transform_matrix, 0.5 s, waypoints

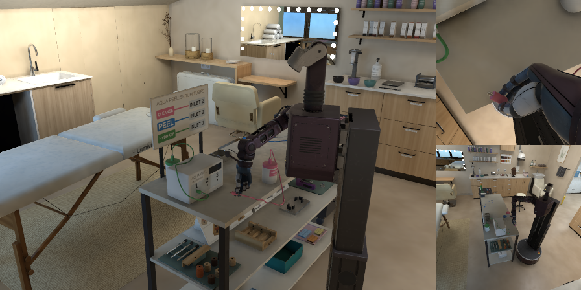R 338 -181 933, 1 82 -57, 4 -57 -82, 7, tips 11 26 105, 21 47 106, 6 46 106, -8 36 47, -18 35 42. Base. Camera 0 1270 1713, 26 -90 -35, -96 -28 0
matrix: 0.999 0.036 0.013 0.338 0.010 -0.570 0.821 -0.181 0.037 -0.821 -0.570 0.933; gripper: 0.007; thumb: 0.011 0.026 0.105; index: 0.021 0.047 0.106; middle: 0.006 0.046 0.106; ring: -0.008 0.036 0.047; little: -0.018 0.035 0.042
base: 0.000 0.000 0.000

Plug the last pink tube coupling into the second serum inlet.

matrix: 0.892 -0.355 0.279 0.367 -0.439 -0.541 0.717 -0.211 -0.103 -0.762 -0.639 0.912; gripper: 0.000; thumb: 0.015 0.049 0.097; index: 0.018 0.035 0.101; middle: 0.004 0.036 0.101; ring: -0.008 0.037 0.047; little: -0.018 0.034 0.043
